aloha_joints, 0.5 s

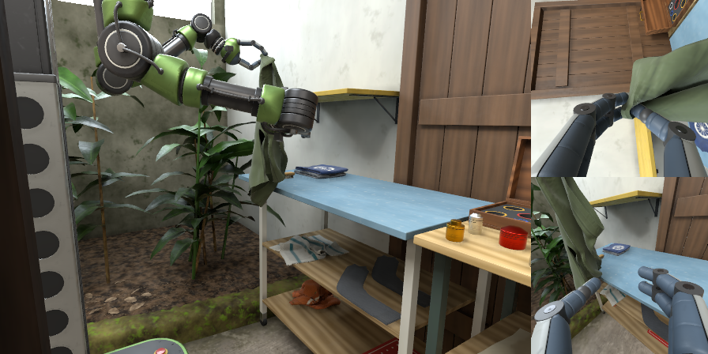R joints 29 -6 84 76 -108 -8, 484 -182 1041, 74 64 -21, 65 -76 0, 51, tips 0 -35 145, 12 34 146, -12 34 147. L joints 0 -6 135 18 -84 -31, 564 117 1305, 85 -52 -5, 4 16 -99, 0, tips 0 21 143, 12 4 145, -12 3 145. Torso joints 834. Base. Camera -25 -926 1073, 49 85 -18, 87 -50 0
[0.006, -0.104, 2.357, 0.309, -1.467, -0.534, 0.00, 0.000, 0.021, 0.143, 0.012, 0.004, 0.145, -0.012, 0.003, 0.145, 0.507, -0.108, 1.463, 1.326, -1.877, -0.145, 0.41, 0.000, -0.035, 0.145, 0.012, 0.034, 0.146, -0.012, 0.034, 0.147, 0.834, 0.000, 0.000, 0.000]

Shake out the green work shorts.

[0.084, -0.111, 2.330, 0.405, -1.358, -0.896, 0.00, 0.000, 0.002, 0.136, 0.012, 0.019, 0.136, -0.012, 0.019, 0.136, 0.511, -0.103, 1.410, 1.354, -1.899, -0.229, 0.41, 0.000, -0.035, 0.145, 0.012, 0.034, 0.146, -0.012, 0.034, 0.147, 0.834, 0.000, 0.000, 0.000]
